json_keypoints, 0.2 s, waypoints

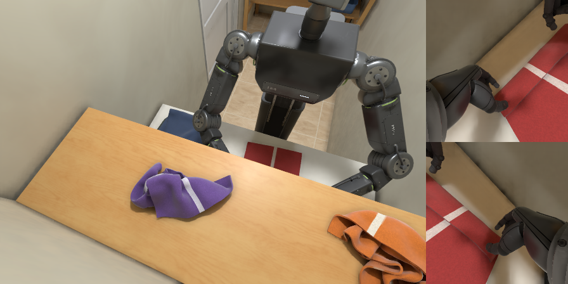R 553 -26 55, -6 7 -100, 98 20 -5, 21, tips 13 16 104, 13 63 105, 5 37 62, -8 34 55, -18 33 50. L 533 166 55, -6 -8 -100, -100 8 5, 20, tips 13 -17 105, 13 -62 105, 5 -36 62, -8 -33 56, -17 -33 50. Base. Camera 686 -35 1009, -41 -22 -89, -37 93 -6
{"right": {"points": [560.3, -34.5, 174.4, 532.8, -30.6, 55.9, 572.7, -22.3, 54.0], "thumb": [12.6, 16.2, 104.3], "index": [12.7, 62.6, 105.1], "middle": [5.4, 36.5, 62.2], "ring": [-8.0, 34.1, 55.3], "little": [-18.0, 32.8, 49.8]}, "left": {"points": [540.0, 175.2, 174.1, 512.8, 167.3, 55.7, 552.8, 164.3, 53.6], "thumb": [12.8, -16.7, 104.5], "index": [12.8, -62.3, 105.2], "middle": [5.3, -36.5, 62.2], "ring": [-8.0, -33.4, 55.6], "little": [-17.5, -33.2, 49.6]}, "base": [0.0, 0.0, 0.000]}

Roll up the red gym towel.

{"right": {"points": [587.3, -15.4, 179.7, 551.3, -13.4, 63.3, 591.6, -3.3, 58.6], "thumb": [12.6, 15.2, 104.2], "index": [12.6, 61.9, 105.0], "middle": [5.4, 36.6, 62.3], "ring": [-8.1, 34.1, 54.5], "little": [-17.6, 32.9, 49.1]}, "left": {"points": [569.0, 157.6, 179.4, 534.6, 150.5, 62.9, 574.7, 146.7, 58.4], "thumb": [12.7, -16.9, 104.5], "index": [12.7, -61.9, 105.0], "middle": [5.2, -36.4, 61.9], "little": [-17.3, -33.2, 49.8]}, "base": [0.2, 0.0, 0.000]}
